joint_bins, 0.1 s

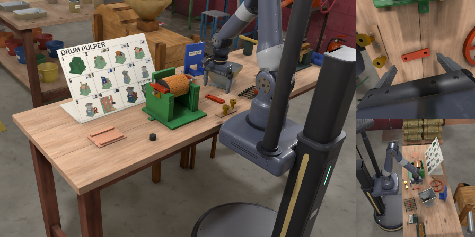R joints 9 25 115 0 40 -109, 377 -52 69, 0 0 -100, 99 16 0, 110. Torso joints 531. Base. Camera -574 1117 775, 61 -60 -51, -68 -74 6

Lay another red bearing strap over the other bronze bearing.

128 129 128 128 127 128 254 128 128 128 128
